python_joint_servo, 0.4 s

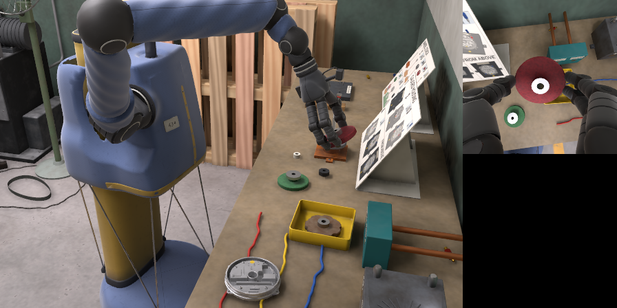R joints 146 35 -118 113 -68 16 -105, 763 -150 263, 49 5 -87, 5 -100 -3, 91, tips 0 -57 177, 15 55 178, -15 57 178. Torso joints 454. Base. Camera 1080 -1311 820, -42 77 -47, 88 48 -1
arm.servo_j([2.549, 0.608, -2.056, 1.978, -1.183, 0.272, -1.833])
arm.gripper.move(0.091)
arm.move_thumb(0.000, -0.057, 0.177)
arm.move_index(0.015, 0.055, 0.178)
arm.move_middle(-0.015, 0.057, 0.178)
torso.move(0.454)
base.move(0.000, 0.000, 0.000)

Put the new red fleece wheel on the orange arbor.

arm.servo_j([2.545, 0.506, -1.965, 1.978, -1.128, 0.331, -1.834])
arm.gripper.move(0.076)
arm.move_thumb(0.000, -0.037, 0.175)
arm.move_index(0.015, 0.038, 0.177)
arm.move_middle(-0.015, 0.040, 0.177)
base.move(0.000, 0.000, 0.001)
